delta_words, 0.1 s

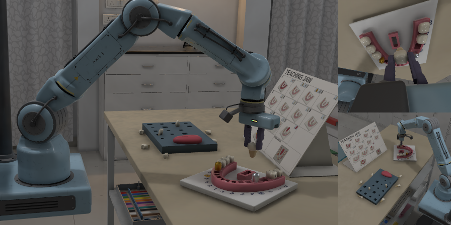R 231 373 1269, 1 100 0, 74 0 -67, 26. Base. Camera 494, 1 23 97, 100 -3 0

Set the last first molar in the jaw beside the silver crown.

R right 17 down 12 near 39 cw 10 close 4 B500500500
